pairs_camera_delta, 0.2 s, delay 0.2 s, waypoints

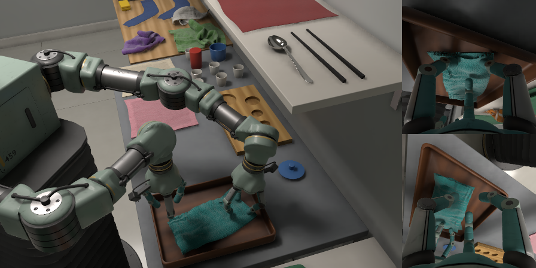R -88 191 1019, 6 76 65, -26 -61 74, 44, tips 0 -30 147, 26 15 146, -26 15 147. L 110 204 1090, -17 79 59, 88 39 -27, 47, tips 0 31 147, 28 -16 147, -28 -16 147. Base. Camera 899, -6 -76 -65

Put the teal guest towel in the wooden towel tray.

R: position x=+0 y=+0 z=+0 index index_x=+0 index_y=+0 index_z=+0 middle middle_x=-1 middle_y=+0 middle_z=+0 | L: position x=-6 y=-1 z=+3 rotation rx=-0.6 ry=-0.4 rz=-0.9 grip=+35 thumb thumb_x=+0 thumb_y=+24 thumb_z=+0 index index_x=+16 index_y=-9 index_z=-1 middle middle_x=-10 middle_y=-6 middle_z=+0 | base forward=+0 left=+0 turn_left=-0.1
